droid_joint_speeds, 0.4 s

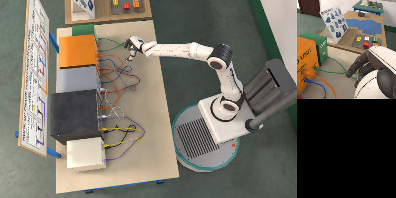R joints 48 23 102 132 -22 -65, 529 -557 239, 46 -10 -88, -20 -98 0, 54, tips 22 15 176, 22 119 178, 9 62 105, -14 57 94, -31 55 85. Torso joints 584. Base. Camera 733 342 1683, -15 -35 -93, -94 33 3

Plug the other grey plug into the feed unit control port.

[0.05, -0.12, 0.10, 0.07, 0.02, -0.12, 0.58, 0.000, 0.000, 0.000, 0.000, 0.000, 0.000, 0.000, 0.000, 0.000, 0.000, 0.000, 0.000, 0.000, 0.000, 0.000, 0.000, 0.000, 0.000, 0.000]
